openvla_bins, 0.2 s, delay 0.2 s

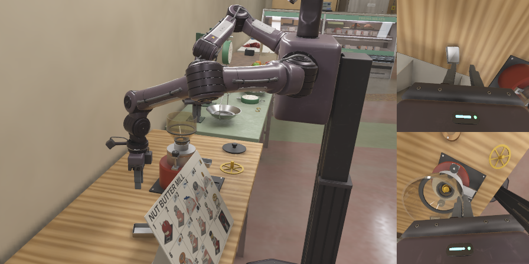R -8 -51 1439, -3 92 38, 97 -7 25, 2. L -200 171 1194, -3 93 37, 1 -37 93, 30. Base. Camera 780, 3 -93 -37

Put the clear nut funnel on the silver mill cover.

128 132 129 128 128 128 1 128 128 128 128 128 128 71 128 128 128
